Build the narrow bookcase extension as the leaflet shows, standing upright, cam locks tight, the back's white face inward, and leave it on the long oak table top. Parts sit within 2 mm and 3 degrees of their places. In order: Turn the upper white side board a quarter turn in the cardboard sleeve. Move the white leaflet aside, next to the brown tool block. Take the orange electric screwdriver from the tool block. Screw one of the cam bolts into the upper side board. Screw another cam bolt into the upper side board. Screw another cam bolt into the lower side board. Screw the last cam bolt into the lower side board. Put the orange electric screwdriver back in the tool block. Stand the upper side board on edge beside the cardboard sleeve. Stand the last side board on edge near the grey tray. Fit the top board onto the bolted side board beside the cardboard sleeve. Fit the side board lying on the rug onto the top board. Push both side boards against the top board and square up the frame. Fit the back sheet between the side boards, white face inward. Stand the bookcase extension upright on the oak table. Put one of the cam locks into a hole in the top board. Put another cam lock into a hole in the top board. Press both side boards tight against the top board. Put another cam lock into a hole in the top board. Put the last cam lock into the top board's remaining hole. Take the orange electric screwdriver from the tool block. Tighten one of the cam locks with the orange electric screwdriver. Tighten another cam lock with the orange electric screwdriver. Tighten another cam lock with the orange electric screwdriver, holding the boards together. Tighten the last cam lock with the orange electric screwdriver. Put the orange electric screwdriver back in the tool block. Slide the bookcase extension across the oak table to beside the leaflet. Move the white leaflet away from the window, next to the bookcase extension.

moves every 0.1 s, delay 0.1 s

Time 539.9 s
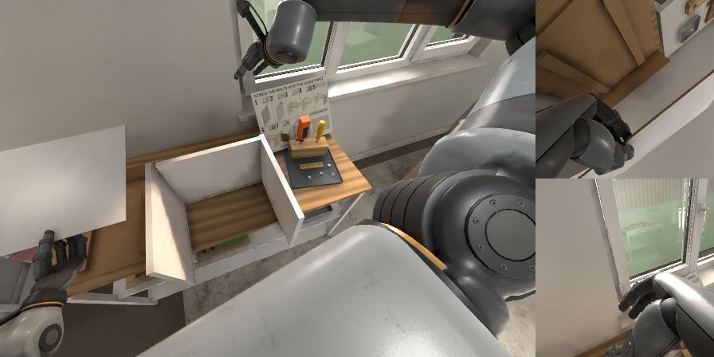C555 R486566387432570524533500594050t517514624i527580625m506580625r484580621e590520316 L369616286472450582516413453000t517455622i525440624m506439623r486440620e408585159 E471555

Le500495499
hold
hold
R501500499
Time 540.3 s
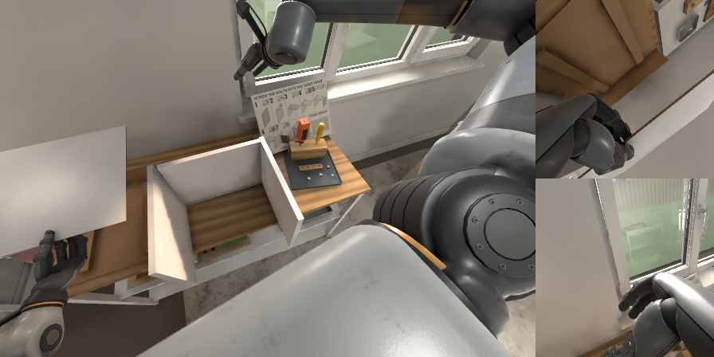C555 R486566387432570524533500594050t517514624i527580625m506580625r484580621e590519316 L369616286472450582516413453000t517455622i525440624m506439623r486440620e408584159 E471555

Lr500500501
B498500499
B490500496
Lr500502500 B478500491
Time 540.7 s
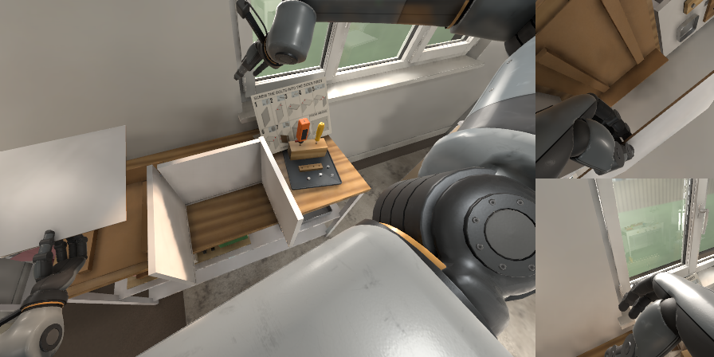C555 R486566387432570524533500594050t517514624i527580625m506580625r484580621e590519316 L369616286472451582516413453000t517455622i525440624m506439623r486440621e408584159 E471555

B466501484
B455501479
B446501477
L503498498 B440501476
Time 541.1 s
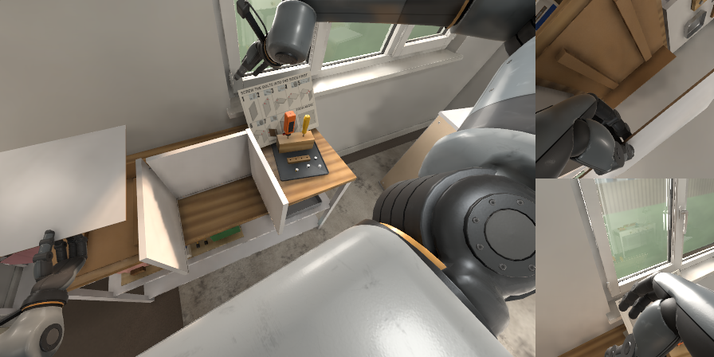C556 R486566387432570524533500594050t517514624i527580625m506580625r484580621e588519319 L369616286472451582516413453000t518455622i525440624m506439623r486441621e407584160 E471555

R501500498 B437502473
Lr500503499 B437502472
B440502475
R500501500 B445501479
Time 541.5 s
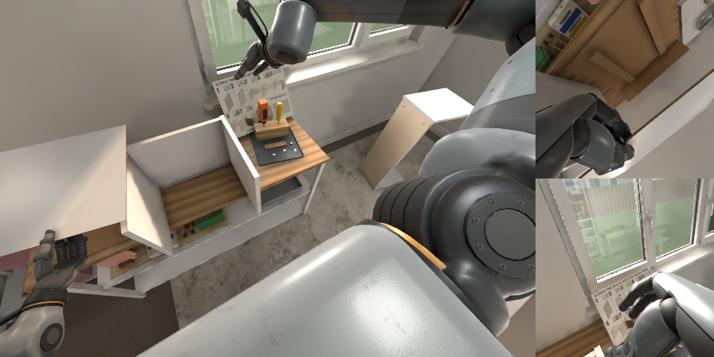C555 R486566387432570524533500594050t517514624i527580625m506580625r484580621e587519320 L369616286472450582516413453000t518455622i525440624m506439623r486441621e407584161 E471555

B453501482
R497502501 L498502500501500501500 B463501486
L497502502 B475500490
B488500496
